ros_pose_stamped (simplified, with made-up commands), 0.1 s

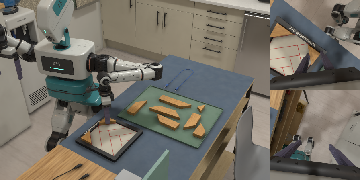R 317 -196 254, 0 0 -100, 0 -100 0, 128. L 260 340 34, 0 0 -100, -87 -49 0, 47. Base. Camera 1494 915 1120, -79 -26 -55, -31 95 -1
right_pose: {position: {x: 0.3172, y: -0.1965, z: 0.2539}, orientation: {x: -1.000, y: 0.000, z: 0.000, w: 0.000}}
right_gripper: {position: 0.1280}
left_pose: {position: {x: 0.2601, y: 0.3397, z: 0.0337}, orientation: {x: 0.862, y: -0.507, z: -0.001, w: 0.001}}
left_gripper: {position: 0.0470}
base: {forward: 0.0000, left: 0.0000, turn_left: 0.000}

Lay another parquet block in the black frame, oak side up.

right_pose: {position: {x: 0.3172, y: -0.1963, z: 0.2539}, orientation: {x: -1.000, y: 0.000, z: 0.000, w: 0.000}}
left_pose: {position: {x: 0.2600, y: 0.3398, z: 0.0336}, orientation: {x: 0.862, y: -0.507, z: -0.002, w: 0.002}}
left_gripper: {position: 0.0590}
base: {forward: -0.0002, left: 0.0000, turn_left: 0.000}
